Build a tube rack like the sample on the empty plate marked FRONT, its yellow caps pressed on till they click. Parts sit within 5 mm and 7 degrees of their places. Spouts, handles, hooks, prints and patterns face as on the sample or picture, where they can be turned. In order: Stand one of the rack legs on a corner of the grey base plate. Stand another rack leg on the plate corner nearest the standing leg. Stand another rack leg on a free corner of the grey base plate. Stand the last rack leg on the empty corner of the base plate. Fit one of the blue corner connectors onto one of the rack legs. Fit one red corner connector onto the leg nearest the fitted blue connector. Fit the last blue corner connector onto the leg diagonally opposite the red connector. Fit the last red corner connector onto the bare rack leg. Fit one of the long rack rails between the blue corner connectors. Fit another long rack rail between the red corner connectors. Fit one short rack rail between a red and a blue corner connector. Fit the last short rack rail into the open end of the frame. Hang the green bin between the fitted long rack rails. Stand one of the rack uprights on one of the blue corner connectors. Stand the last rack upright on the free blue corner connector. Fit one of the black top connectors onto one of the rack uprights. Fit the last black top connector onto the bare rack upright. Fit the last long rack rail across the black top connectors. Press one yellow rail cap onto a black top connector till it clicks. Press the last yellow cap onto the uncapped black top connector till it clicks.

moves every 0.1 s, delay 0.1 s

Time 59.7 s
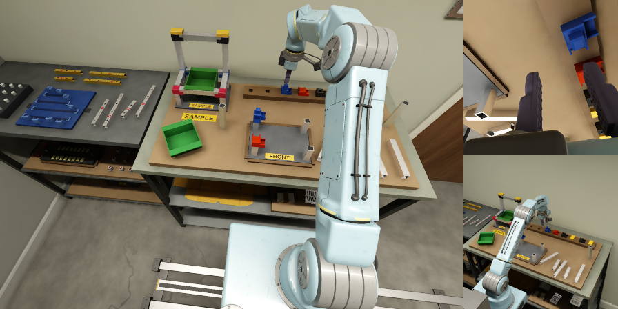C557 R552630420500600500528500596038e557555341

R505521510500489500500
R502515504500494500500
R500506500501498500500
R500502500
hold
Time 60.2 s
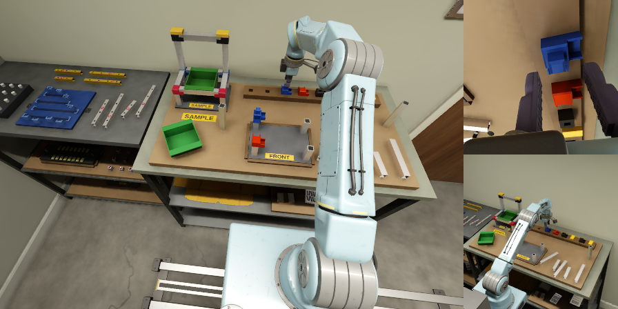C557 R555639425500600500511500599038e559564346

hold
R499505500
R499510500
R500517501
R500520502
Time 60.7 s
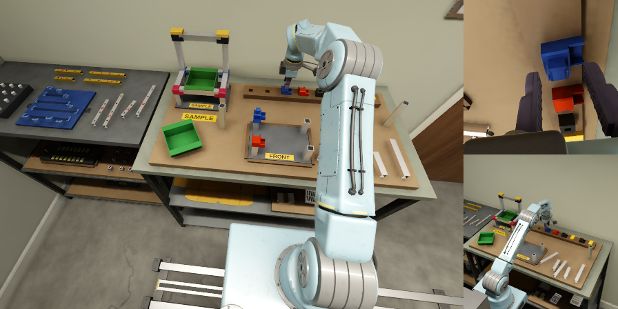C557 R555642425500600500511500599038e559564346

R500519502
R500512502500499500500
R500506501
hold
hold
